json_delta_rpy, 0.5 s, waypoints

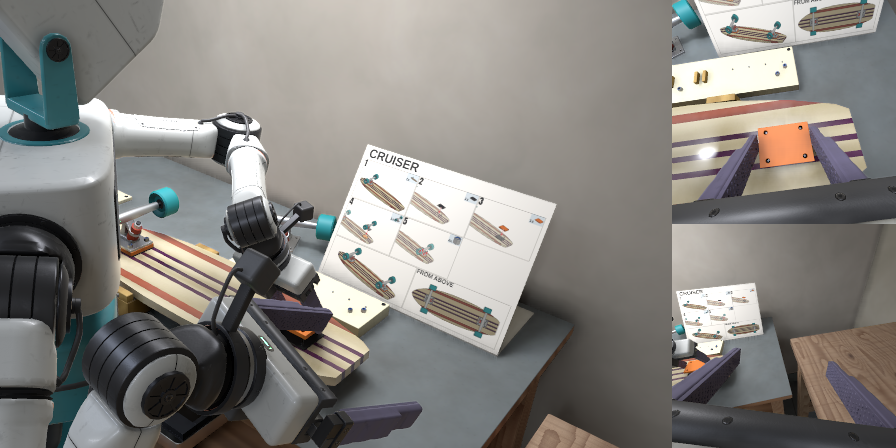R 365 -339 334, 81 41 -43, 36 -91 -19, 128. L 428 82 101, 40 30 -86, 60 -80 0, 76. Base. Camera 151 -827 748, 30 84 -44, 95 -30 8

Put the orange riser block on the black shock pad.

{"right": {"position": {"x": -0.1, "y": 0.1, "z": -0.2}}, "left": {"position": {"x": 0.2, "y": 0.2, "z": -2.8}, "rotation": {"roll": 0.0, "pitch": 0.0, "yaw": -0.1}, "grip": 0.55}, "base": {"forward": -0.1, "left": 0.0, "turn_left": 0.0}}
